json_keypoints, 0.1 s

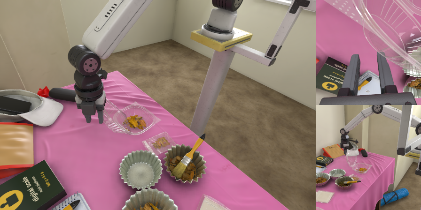R 690 19 128, 0 0 -100, -78 63 0, 25. Camera 829 402 523, -55 -53 -65, -75 66 10
{"arm": {"points": [689.7, 19.2, 248.0, 707.3, 5.0, 128.0, 672.7, 33.1, 127.9]}}

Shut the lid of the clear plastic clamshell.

{"arm": {"points": [672.9, 17.5, 261.0, 690.5, 3.3, 141.0, 655.8, 31.4, 140.9]}}
